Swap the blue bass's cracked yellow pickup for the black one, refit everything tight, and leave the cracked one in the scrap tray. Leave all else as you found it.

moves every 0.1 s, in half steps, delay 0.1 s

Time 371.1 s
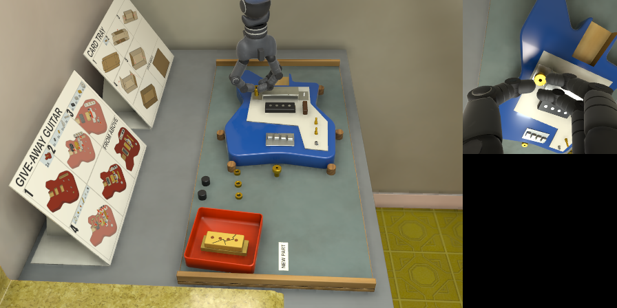C542 R506706553500600500600500507009t500481659i515519661m485505657e613591558

R496500500500602500500e493534512
R496500500500600500500
R498498500500600500500
R498498502500600500500
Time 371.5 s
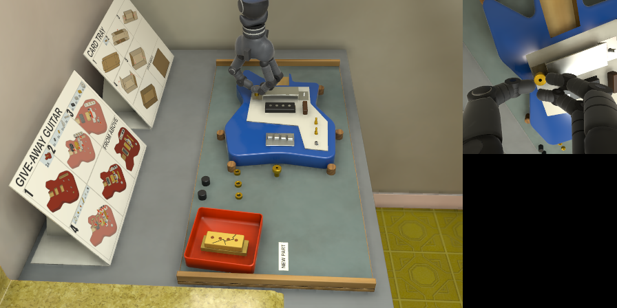C542 R505706554499600500571500430009t500481659i515519661m485505657e613597561

R500500502500598498500e490528505
R500498502500598498500
R500498502502598500500
R502498502502598500500e496524506
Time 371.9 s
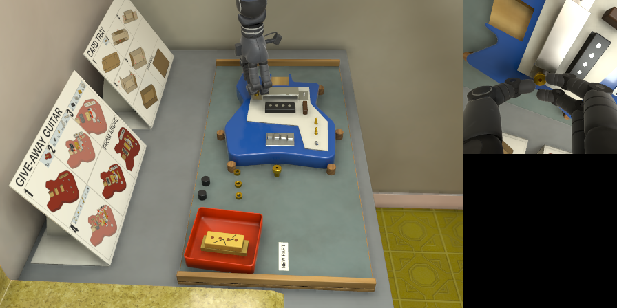C542 R504706555500600500505500400009t500481659i515519661m485505657e612602563

R504498502500598500500
R504498502500598500500
R504498500500598498500
R506498500500598498500e496522504
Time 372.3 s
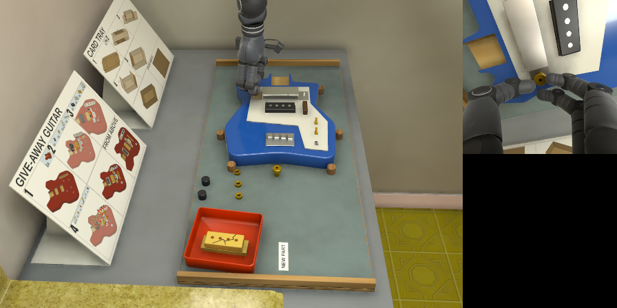C542 R505706557500600500444500417009t500481659i515518661m485505657e612607564

R506498498500598500500
R506498498502598500500e500514504
R506498496502594500500e498508502
R506498496500582500500t500504498i500495498e498500500
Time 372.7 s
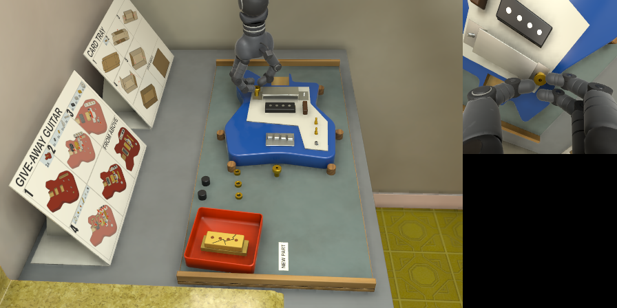C542 R506706557500600500403500476009t500481659i515519661m485505657e613608566

R504498496500558500500t500501500i500499500e498490496
R502498494500528500500t500499500i500501500m500501500
R500498494500498500500t500497500i500503500m500503500
R498498496500468500500t500496499i500505500m500505500
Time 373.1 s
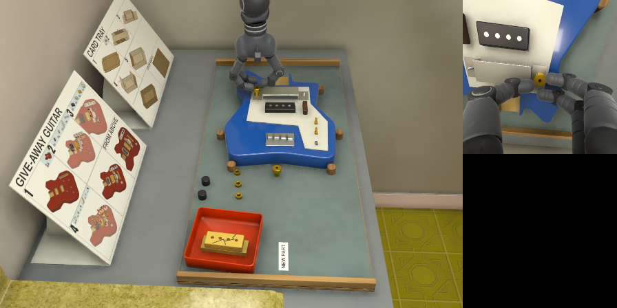C542 R506706557500600500400500497012t500479659i515520661m485507657e614607565

R496498496500434500500t500496500i500505500m500511501
R496496496500412500500t500498500i500501500m500512502
R496496496500404500500t500501500i500499500m500510502e489484487
R496496494500402500500t500501500
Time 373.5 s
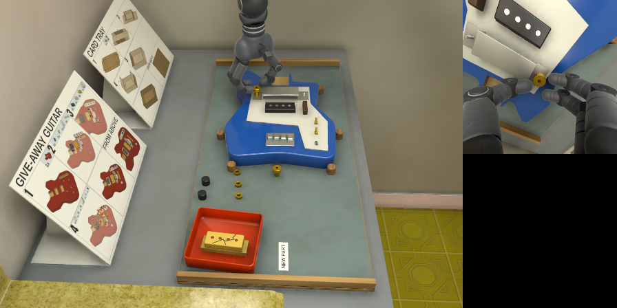C542 R505706557500600500417500444021t500477659i515522661m485518659e612604564

R498496492500402502500m500503501
R500498492500402502500e493484490
R498496492500402500500e491476483
R498494492500400500500
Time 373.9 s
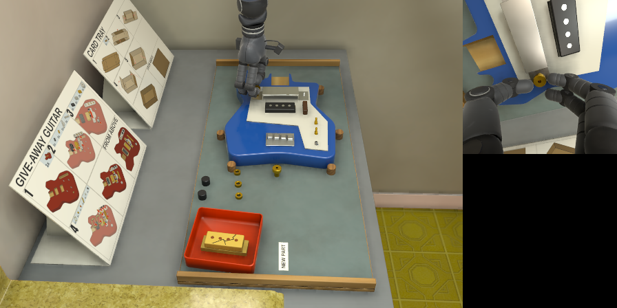C542 R505706555500600500477500403021t500477659i515522661m485520660e612599561

R502496492500398500500
R504496492500398500500e497482490
R504496492500398502500e497478488
R504496492498400500500e497478486
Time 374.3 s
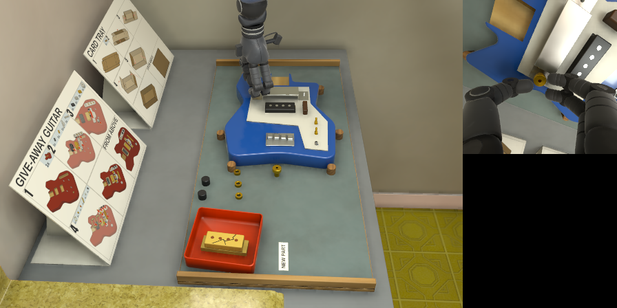C542 R505706554500600500559500419021t500477659i515522661m485521660e612593559

R506496492498398500500e495478486
R506496494500398500500e497476486
R508496496500400502500
R508496496500400502500
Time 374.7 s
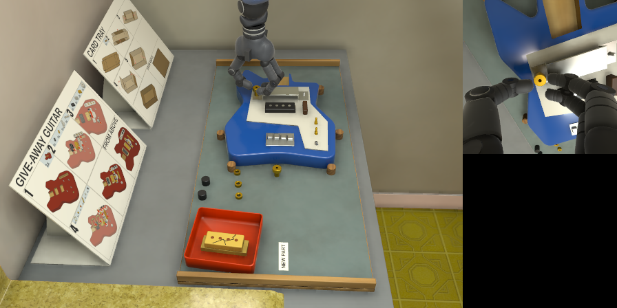C542 R506706553500600500598500483021t500477659i515522661m485521660e612587556

R508496498500398500500e495472480
R508496498500398500500e491470477
R506496498500398500500e493472478
R508496502498398500500
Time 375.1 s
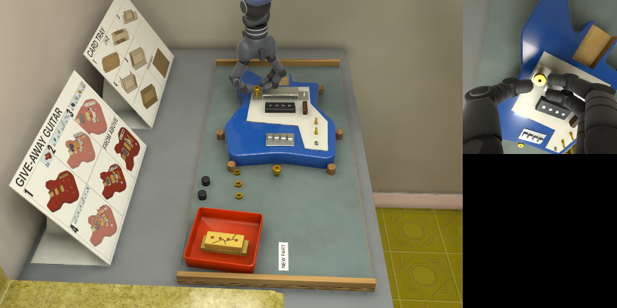C542 R507706554500600500582500557021t500477659i515521661m485521660e612580551

R506496502498400500500
R504496504500404502500e496494494
R504496502500408502500t500503500i500497500m500498501e498506502
R504496502500432500500t500505500i500494500m500496501e498512506
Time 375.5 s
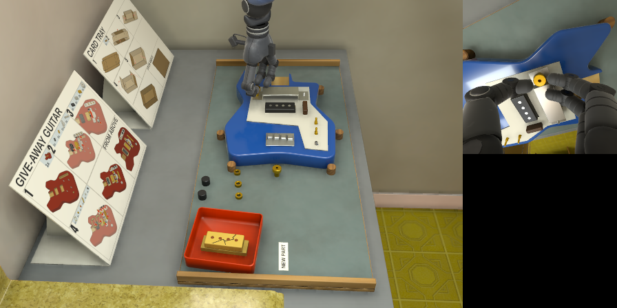C542 R508706555500600500532500595021t500478659i515521661m485520660e612576549

R502496500500462500500t500505500m500495500
R500496498500484500500t500499500i500494500m500494500e496512506
Rt500499499i500499499m500494499
R502498498m500495500
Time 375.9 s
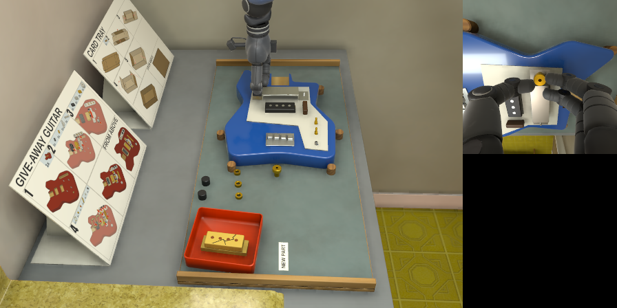C542 R508706555500600500515500599014t500479659i515517661m485514660e612577550

Rm500495500
Rm500495500
R500496496500508500500t500501500m500498500e497520510
R500496496500520500500t500503499i500497499m500500499e499526516
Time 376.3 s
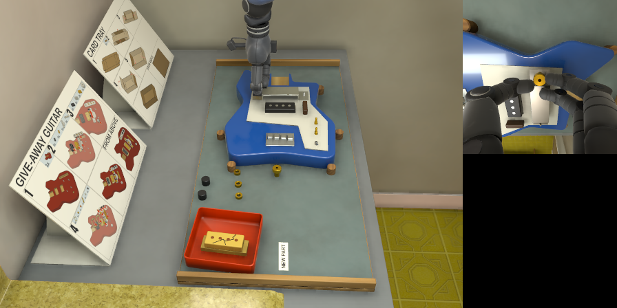C542 R508706555500600500520500598012t500479659i515518661m485509660e612578551

R500498496500550500500t500505498i500495498m500499498
R498498492500580500500t500506497i500494498m500497498
R498498492502596500500t500506497
R498498492502602500500t500506497i500493497m500497499
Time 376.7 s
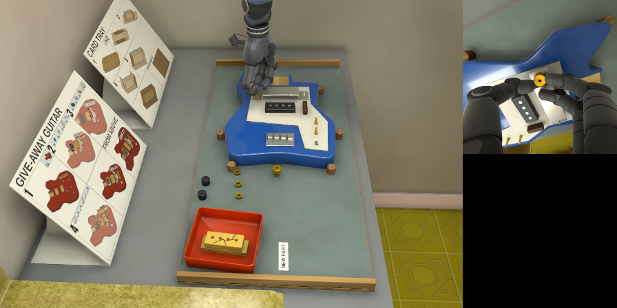C542 R508706554500600500572500570009t500481658i515517661m485507658e613584555

R496498492500602500500t500507497e491534514
R496498494500602500500
R496498496500602498500i500492497m500499500
R496498496500602498500
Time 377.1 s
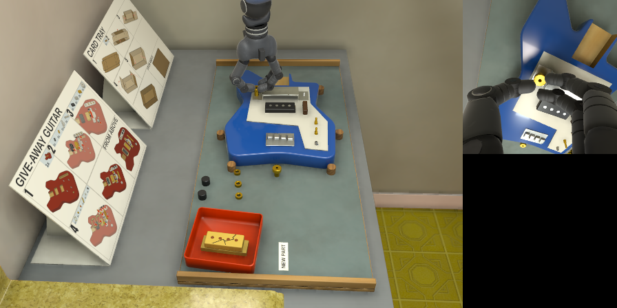C542 R506706553500600500600500500008t500481659i515517661m485505658e613591558

R494498498500602500500e490532507
R496498498502602500500
R496498500502600500500
R496500500500602500500
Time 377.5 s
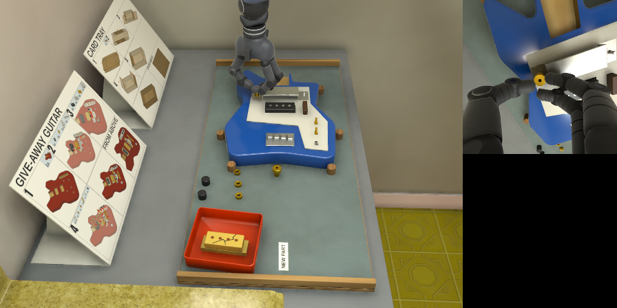C542 R505706554500600500572500431008t500481659i515517661m485505658e612597561

R498500502500602500500e492530508
R498500502500602500500
R500500502500600500500
R500500502500598500500e492526506
